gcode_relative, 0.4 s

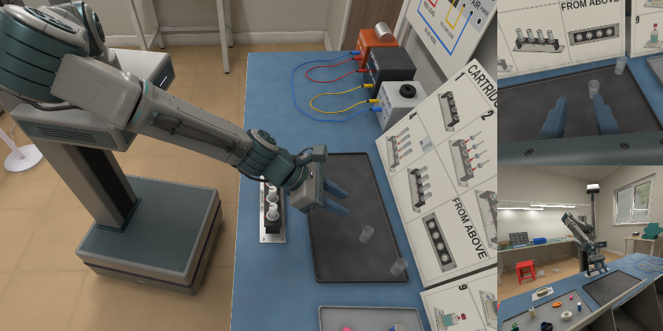R 705 -184 101, 80 6 -59, 7 -100 -1, 33. Base. Camera 617 -579 652, -18 63 -76, 97 22 -4

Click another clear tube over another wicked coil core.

G91 G1 X44.2 Y-17.2 Z-10.9 A-0.1 B-0.4 C-0.4 S32.6
